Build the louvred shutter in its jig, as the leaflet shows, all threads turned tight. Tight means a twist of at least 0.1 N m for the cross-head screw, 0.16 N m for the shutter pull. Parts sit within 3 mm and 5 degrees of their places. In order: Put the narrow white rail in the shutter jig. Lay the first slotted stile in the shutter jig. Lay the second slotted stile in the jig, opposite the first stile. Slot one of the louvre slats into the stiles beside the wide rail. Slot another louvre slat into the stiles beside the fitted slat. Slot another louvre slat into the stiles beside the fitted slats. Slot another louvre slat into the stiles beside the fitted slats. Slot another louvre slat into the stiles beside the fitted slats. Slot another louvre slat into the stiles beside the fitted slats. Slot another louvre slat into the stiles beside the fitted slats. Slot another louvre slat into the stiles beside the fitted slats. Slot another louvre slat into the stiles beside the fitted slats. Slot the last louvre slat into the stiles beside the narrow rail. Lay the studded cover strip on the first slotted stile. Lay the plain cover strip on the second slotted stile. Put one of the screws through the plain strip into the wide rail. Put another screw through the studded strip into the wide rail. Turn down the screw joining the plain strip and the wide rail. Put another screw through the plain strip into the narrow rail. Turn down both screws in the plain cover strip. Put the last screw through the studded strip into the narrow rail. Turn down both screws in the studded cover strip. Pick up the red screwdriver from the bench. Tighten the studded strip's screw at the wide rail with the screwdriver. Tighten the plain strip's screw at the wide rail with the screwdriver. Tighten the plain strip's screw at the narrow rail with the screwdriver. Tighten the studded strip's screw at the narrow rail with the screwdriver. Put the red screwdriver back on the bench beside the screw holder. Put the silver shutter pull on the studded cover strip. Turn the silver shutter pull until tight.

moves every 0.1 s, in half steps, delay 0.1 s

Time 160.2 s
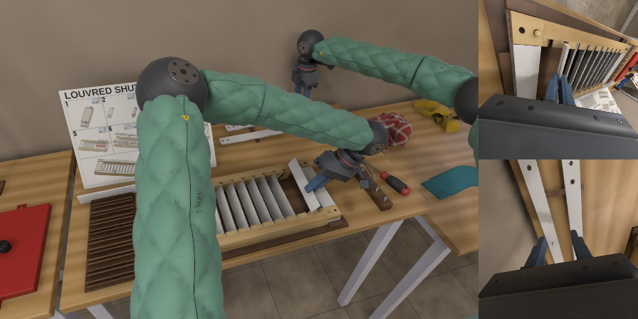C545 R559661489499600500531500405047e642597391 L549668386443582491421443478005e471569354

hold
hold
hold
L495498496
hold
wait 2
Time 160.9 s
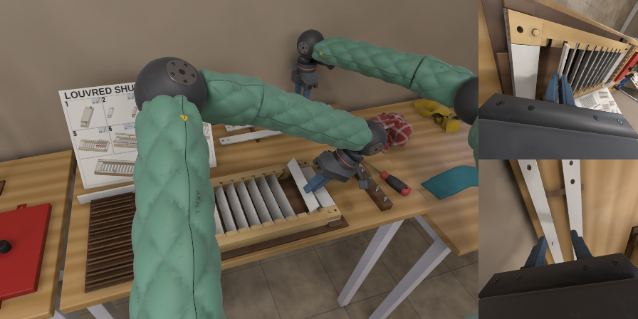C545 R559661489499600499531500405047e641597391 L548668385443582491421443478005e471569354

L493504496
L489510495
L489510495
L492506493
L494504492
L496502493
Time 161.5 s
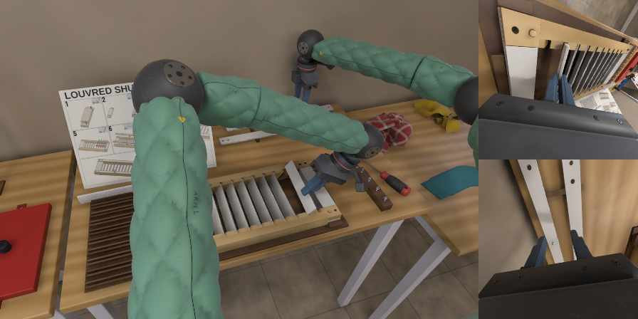C545 R559661489499600499531500405047e641597391 L547671385443582491421443478005e469570354

L493504494498498499500
L491508495496498499500
L487512494494498498500
L485514494494496498500
L483516495e500520506
